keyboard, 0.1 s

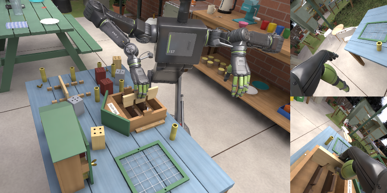R 34 623 847, 1 99 -15, 48 -14 -87, 8, tips 14 34 123, 22 56 127, 4 58 125, -13 60 122, -19 34 60. L 425 504 792, 0 100 0, -3 0 100, 96, tips 15 12 123, 21 -106 124, 4 -106 125, -13 -107 122, -28 -104 102. Base. Camera 771, 5 60 80, 100 -8 0

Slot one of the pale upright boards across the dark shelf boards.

R> a1 f11 k1 x8 L> a1
